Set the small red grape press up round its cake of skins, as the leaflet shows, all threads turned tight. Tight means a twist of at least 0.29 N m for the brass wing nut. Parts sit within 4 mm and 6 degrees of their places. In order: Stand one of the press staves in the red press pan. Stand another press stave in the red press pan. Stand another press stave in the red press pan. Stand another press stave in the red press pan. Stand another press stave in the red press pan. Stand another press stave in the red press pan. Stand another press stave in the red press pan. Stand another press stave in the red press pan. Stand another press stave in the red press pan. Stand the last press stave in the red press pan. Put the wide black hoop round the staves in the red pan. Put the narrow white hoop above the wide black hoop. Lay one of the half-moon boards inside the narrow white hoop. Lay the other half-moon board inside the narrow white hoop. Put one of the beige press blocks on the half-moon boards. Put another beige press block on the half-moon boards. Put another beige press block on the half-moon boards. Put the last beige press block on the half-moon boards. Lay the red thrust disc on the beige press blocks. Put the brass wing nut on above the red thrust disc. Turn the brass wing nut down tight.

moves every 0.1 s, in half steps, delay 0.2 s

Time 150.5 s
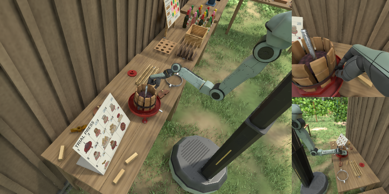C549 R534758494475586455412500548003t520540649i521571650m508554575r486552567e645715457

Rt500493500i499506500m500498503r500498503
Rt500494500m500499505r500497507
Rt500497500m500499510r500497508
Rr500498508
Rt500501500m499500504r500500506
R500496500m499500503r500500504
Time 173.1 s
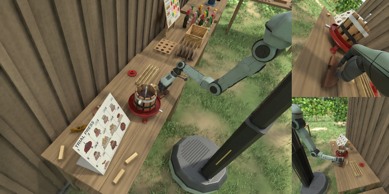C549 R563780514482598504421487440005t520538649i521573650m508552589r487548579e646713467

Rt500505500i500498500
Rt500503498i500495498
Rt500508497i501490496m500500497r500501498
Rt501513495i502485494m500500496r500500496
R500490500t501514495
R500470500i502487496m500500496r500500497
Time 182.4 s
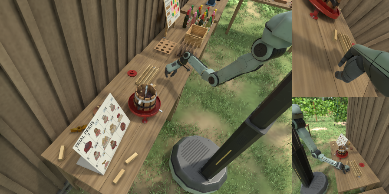C549 R581778561499598520402503482010t519536649i521577650m508552589r487549579e646708482

hold
hold
hold
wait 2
R500490500e500490500
R500472500e500474500
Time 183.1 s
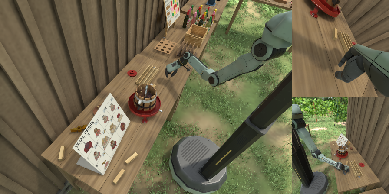C549 R582779561500598521402504483010t519536649i521577650m508552589r487549579e646708482

R500458500e500462500
R500456498e500460498
R500462498e500460500
R500474500e500466502
hold
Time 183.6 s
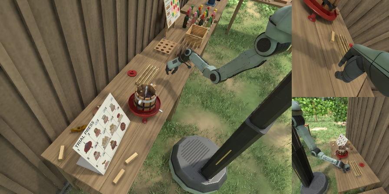C549 R582769561500598521402504483010t519536649i521577650m508552589r487549579e646701482

hold
hold
hold
hold
B500500501
B503500505
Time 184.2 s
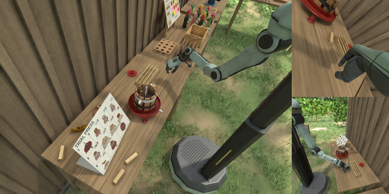C549 R581767561500598521402504483010t519536649i521577650m508552589r487549579e646696482

B508500512
B513500519
B517500526
R496502500 B522501533
B526501540
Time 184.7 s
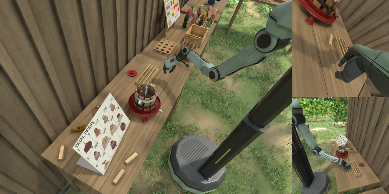C549 R573767560499598521402503479010t519536649i521577650m508552589r487549579e642696483

B529501544
B532501549
R498500500 B535502555
B538502559
B540502560
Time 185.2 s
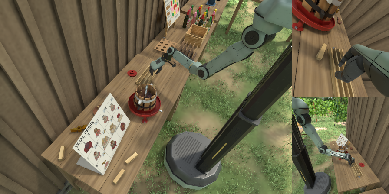C549 R540767551495598520407503462010t519536649i521577650m508552589r487549579e623696487

B542503563
R498500499 B543503566
B543503564
B542503564
R501500498 B542503564
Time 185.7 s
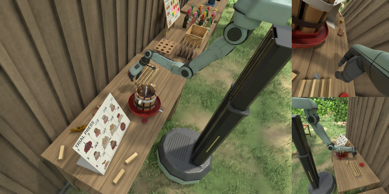C549 R492767525490598518421504439010t519536649i521577650m508552589r487549579e586696486

B541503561
B539502558
B537502555
B535502553
B532502548
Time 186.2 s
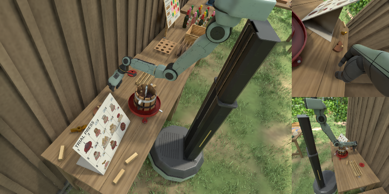C549 R457767493486598516438504422010t519536649i521577650m508552589r487549579e558696477

B528502542
B523501535
R501498502 B519501528
B515501524
B511501518
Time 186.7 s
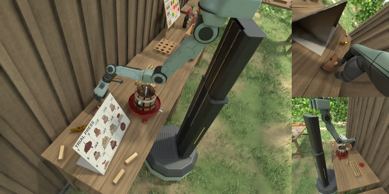C549 R440767469484598514450504413010t519536649i521577650m508552589r487549579e543696469

R502498503 B506501510
hold
hold
B500500500
E489500
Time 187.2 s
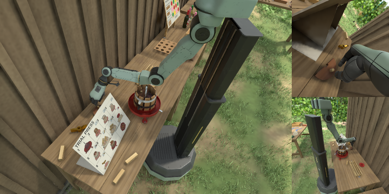C549 R435767462483598513454504411010t519536649i521577650m508552589r487549579e537696466

E466501
E435502
E403502
E377502
E359502
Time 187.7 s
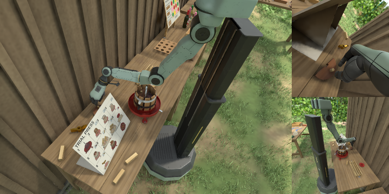C549 R435767462483598513454504411010t519536649i521577650m508552589r487549579e537696466

E351503
E353503
E365503
E387502
E417501
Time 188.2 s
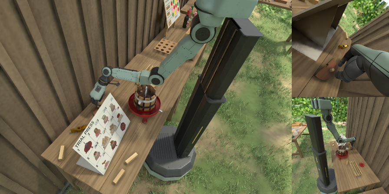C549 R435767462483598513454504411010t519536649i521577650m508552589r487549579e537696466

E452501
hold
hold
hold
hold
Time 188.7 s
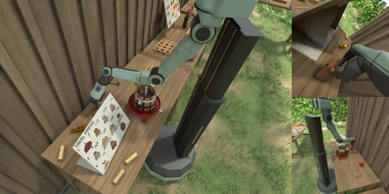C549 R435767462483598513454504411010t519536649i521577650m508552589r487549579e537696466

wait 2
R497490497t500499500i500501500
R494484496t500497500i499503499
R494496496
R497512497i500502500
R497512499
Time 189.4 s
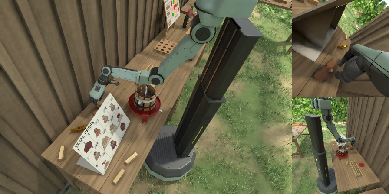C549 R435765462483598513454504411012t519534649i520578650m508552589r487549579e537696466

hold
hold
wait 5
R499500498
hold
R500500500
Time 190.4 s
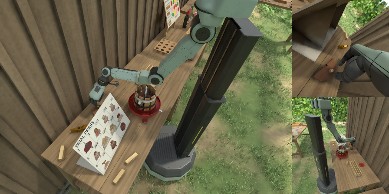C549 R434767462483598513454504411014t519533649i521579650m508552589r487549579e536696466

hold
R500504500
R500518500500498500500
R499532498
R499540498
R502540499
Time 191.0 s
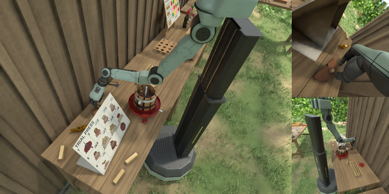C549 R434770461483598512455504411014t519533649i521579650m508552589r487549579e536695466

R500536500
R500530500
R500516500
hold
hold
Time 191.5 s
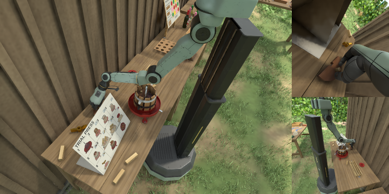C549 R434780461483598512455504411014t519533649i521579650m508552589r487549579e533694466

R502500499
hold
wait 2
Rt500504500i500496500
Rt500505500i500495500
Rt500505500i500494500
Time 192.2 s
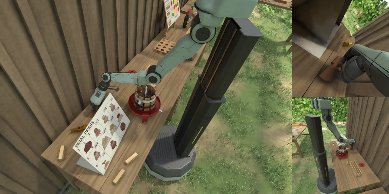C549 R434780461483598513455504411014t519533649i521579650m508552589r487549579e533694466

Rt500504500i500494500
Rt500504500i500494500
Rt500504500i501494500
Rt500504500i501494500
Rt501503499i501496499
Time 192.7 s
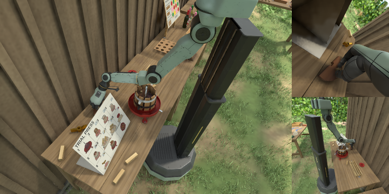C549 R434780461483598513455504411003t519540649i521571651m508552589r487549579e533694466

Rt501508497i501491496m500500498r500500498
Rt501513495i502487494m501500496r500500496
R500488500t501514496i502487495
R500468500m500500496r500500497
R500452500m500500496r500500497
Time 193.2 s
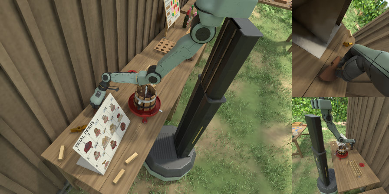C549 R434780461483598512455504411000t519541648i522568650m508552586r487549577e533694466

R500442500500504500500t502513496m500500496r500500497
R501434496500512500500m500500496r500501497
R501426491500520500500m500500496r500501497
R500422489500528500500
R502428489500536500500i502486495m500500497r500501497
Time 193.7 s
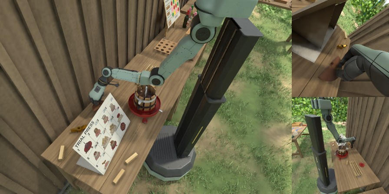C549 R434764461484598514449503414000t519542648i522569650m508553581r487549572e538697465

R502436489500538500500
R502442487500536500500m500501498r500501498
R502448487499536498500
R502450489499538498500
R502452489500538500500
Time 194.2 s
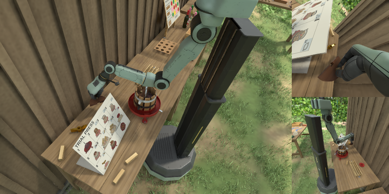C549 R435745457489598518423503436000t519542648i522569650m508553577r487551568e546700461

R502452487500538500500
R502452487500536500500
R502452487500536500500
R504454488500538500500
R504454488500538500500
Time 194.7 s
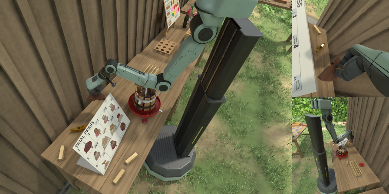C549 R436732454496598520405503468001t519542648i522569650m508554576r487551568e547701457

R506456487500536500500
R507456485500536500500
R509456484499536498500
R512458485501538497500
R516460484502538499500
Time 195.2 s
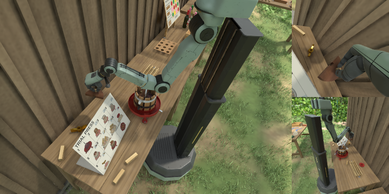C549 R438719451503598520400502503001t519542648i522569650m508554576r487551568e544700452

R520462480500536500500
R525464481499536498500
R527466480501534497500
R524472483501528497500
R519482487499522498500
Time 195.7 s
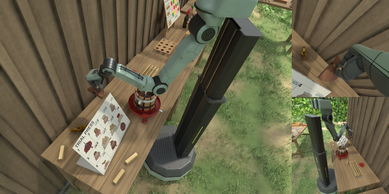C549 R444708446510598517408503539001t519542648i522569650m508554576r487551568e539697446

R510488492499514498500
R503494497
hold
hold
hold
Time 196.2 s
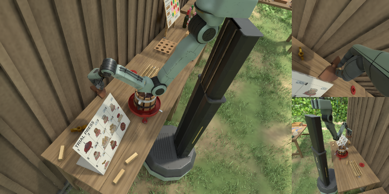C549 R448705443513598515414503552001t519542648i522569650m508554576r487551568e536695443

hold
B500500499
B500500494
B500500488
R501500502 B500500481
B500500475
Rt503513496m500500499r500501499 B500500469
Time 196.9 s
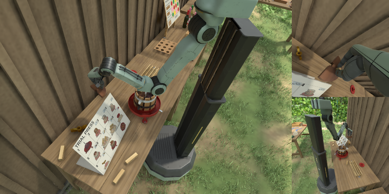C549 R447705447514598515416503554001t519542648i522569650m508554576r487551568e536695444

R501500502 B500500463
B500500458
B500500454
R501498502 B500500450
B500500445
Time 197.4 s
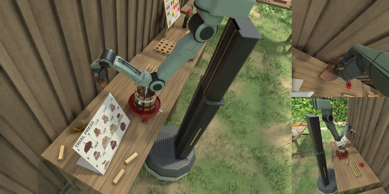C549 R448705468516598513424503565001t520542648i522569650m508554576r486552567e535695452

B500500442
B500500439
B500500436
R501500502 B500500434
B500500434
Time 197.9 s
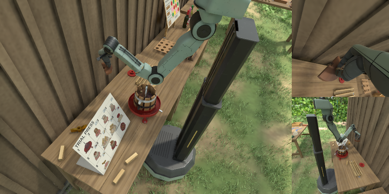C549 R454705502518598509440504580001t520542648i522569650m508554576r486552567e535695467

B500500433
B500500433
B500500433
B500500435
B500500437
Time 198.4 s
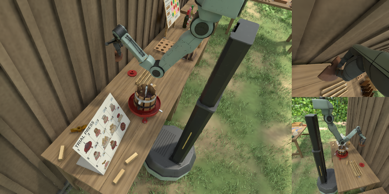C549 R471705539520598504463504593001t520542648i522569650m508554576r486552567e540695483

B500500439
B500500441
B500500444
B500500449
R498500499 B500500454
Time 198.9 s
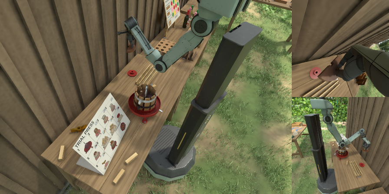C549 R496705570520598499488504599001t520542648i522569650m508554576r486552567e550695500

B500500458
B500500463
B500500469
B500500475
R498498498 B500500481
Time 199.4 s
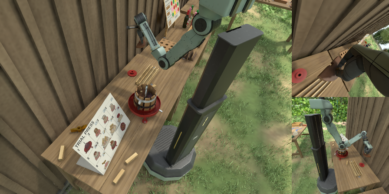C549 R514705584520598496503504600001t520542648i522569650m508554576r486552567e556695506

B500500487
B500500493
B499500499
B494500504
B486500508
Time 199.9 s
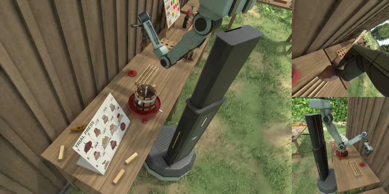C549 R521705588520598495508504600001t520542648i522569650m508554576r486552567e559695509

B478500512
B471500516
B464500520
R499498496 B458499524
B454499527
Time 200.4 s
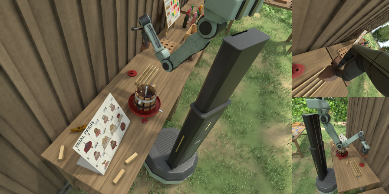C549 R521705576520598496504504600001t520542648i522569650m508554576r486552567e562695500

B450499527
R502498498 B445499529
B442498532
B440498533
B439498532
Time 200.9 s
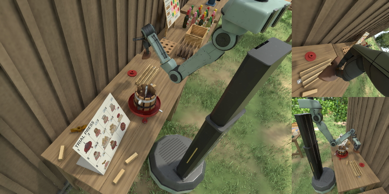C549 R524705543521598498494504600001t520542648i522569650m508554576r486552567e573695473

B438498532
B439498532
B440498531
B443498530
B447499528
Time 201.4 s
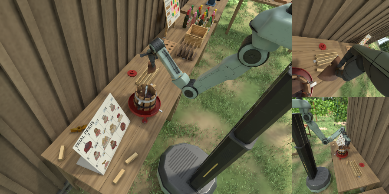C549 R533705504521598501481503598001t520542648i522569650m508554576r486552567e590695441

B450499525
B455499524
B461499522
B467499518
R498502503 B473499514
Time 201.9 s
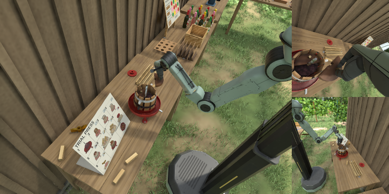C549 R545705473520598503471503596001t520542648i522569650m508554576r486552567e609695416

B480500509
B487500505
hold
hold
hold
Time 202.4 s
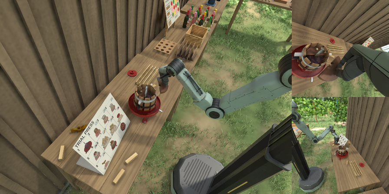C549 R551705461520598504467503594001t520542648i522569650m508554576r486552567e618695405

hold
hold
hold
R492504502500508500500
R477512507500518500500
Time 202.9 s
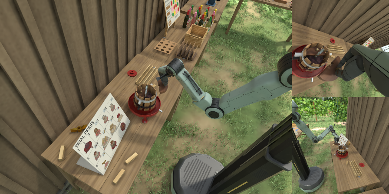C549 R550705461520598504467503594001t520542648i522569650m508554576r486552567e618695405

R468518511500526500500
R463520511500532500500
R462522512500534500500
R462524512500534500500
R461528511500534500500
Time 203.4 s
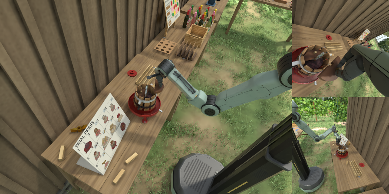C549 R543709463521598499489504599001t520542648i522569650m508554576r486552567e611691406

R462532510500530500500
R469538509502524501500
R477542507502518501500
R486540503499510502500
R495532501501504503500
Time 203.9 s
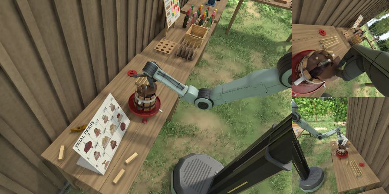C549 R533720466520598493519504598001t520542648i522569650m508554576r486552567e598681410

R500518500
R500506500
hold
hold
hold
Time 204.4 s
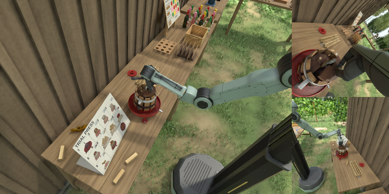C549 R532725466519598493520503598001t520542648i522569650m508554576r486552567e598681410

R496504502503502502500
R492512505505504503500
R493524503503504502500
R497532501
R503536499
R505538499
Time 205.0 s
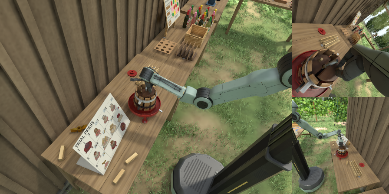C549 R530729467518598494523501597001t520542648i522569650m508554576r486552567e598681410

R504538498
R501534498
R500530500
R497524501
R496518502
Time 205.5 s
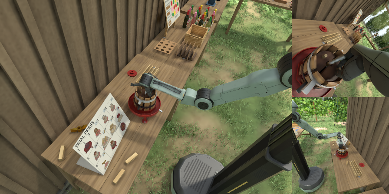C549 R531740467518598494523501597001t520542648i522569650m508554576r486552567e599682410

R497514501
hold
hold
hold
hold
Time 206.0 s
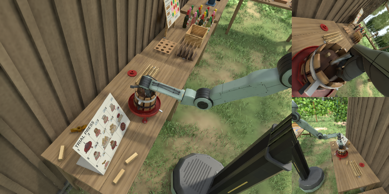C549 R530744467518598494523501597001t520542648i522569650m508554576r486552567e598682410

hold
Rt501507498i501493498
R500500500t499500500i500499500
Rt500499500i500501500
hold
Rt501499500i500501500
hold
Rt500496500i499504500
hold
Ri499504500m500500502r500499502
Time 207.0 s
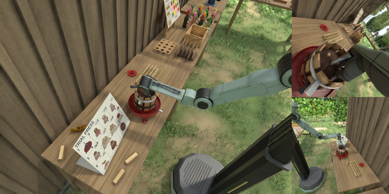C549 R530744467517598495523501597004t520539649i521571650m508554576r486552567e598682410

Rt500499500r500498506
Ri500502500m500499508
Rm500499506r500499507
R502488501m500499509r500499506
R502468501m499500506r500499506
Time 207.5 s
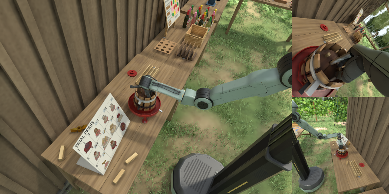C549 R530744467517598494523501597010t519536648i521576650m508553581r487550573e598682410

R500454500m499500506
R500448500
R505452491500498500500
R512460479499494502500
R511472455498490503500
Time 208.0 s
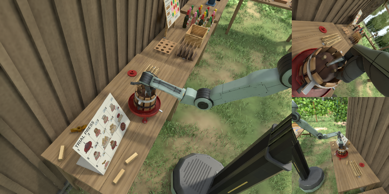C549 R530734467517598495523501597010t519536648i521576650m508552589r487549579e598682410

R502486427497484505500
R491500406497478505500
R482512398496474507500
R475522398493474508500
R471532401494474506500
